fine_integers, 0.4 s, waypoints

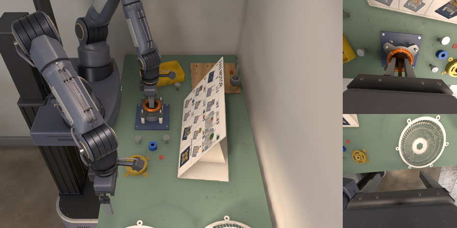R 231 -542 256, 0 0 -100, 0 -100 0, 110. L 315 -19 95, 0 0 -100, 0 -100 0, 23. Base. Camera 402 -1026 1086, 0 69 -73, 100 0 0
23096,-54163,25608,-31404,-3,29,11000,31502,-1934,9455,31391,-43,-22,2264,0,0,0

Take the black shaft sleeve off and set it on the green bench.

23046,-54185,25582,-31415,-1,22,11000,31479,-2042,9411,31373,-30,24,0,1,-7,-3
